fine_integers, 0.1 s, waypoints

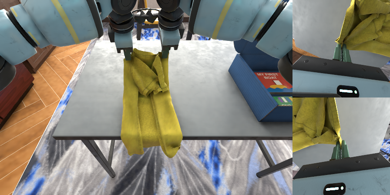R 690 -67 133, 26 0 -96, 96 8 26, 5. L 680 66 131, 27 0 -96, -96 -7 -27, 4. Base. Head 0 49. Camera 228 0 421, 66 0 -76, 0 -100 0
69019,-6732,13261,19928,21519,2648,451,68049,6579,13087,-21519,20060,-2960,441,0,0,0,-14,8521

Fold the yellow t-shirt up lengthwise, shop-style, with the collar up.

68593,-6792,13554,19815,21393,2832,260,67648,6544,13336,-21459,20004,-3060,238,134,35,-3,-15,8565
